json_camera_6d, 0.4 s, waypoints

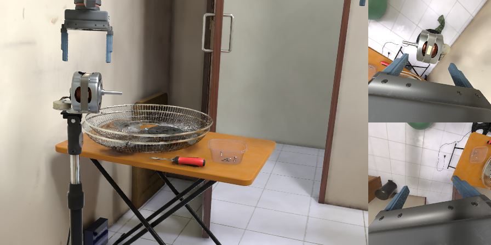R 629 -383 1388, -4 97 24, -100 -2 -9, 110. L -258 -173 1151, -3 100 8, -100 -3 -6, 102. Camera 1093, 4 -97 -25
{"right": {"position": [0.629, -0.383, 1.388], "rotation": [0.082, 0.246, -0.966, -0.996, -0.019, -0.089], "gripper": 0.110}, "left": {"position": [-0.258, -0.173, 1.151], "rotation": [0.054, 0.080, -0.995, -0.998, -0.030, -0.057], "gripper": 0.102}}

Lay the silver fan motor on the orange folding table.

{"right": {"position": [0.629, -0.383, 1.388], "rotation": [0.081, 0.248, -0.965, -0.996, -0.019, -0.088], "gripper": 0.110}, "left": {"position": [-0.256, -0.110, 1.151], "rotation": [0.053, 0.078, -0.996, -0.998, -0.027, -0.056], "gripper": 0.102}}
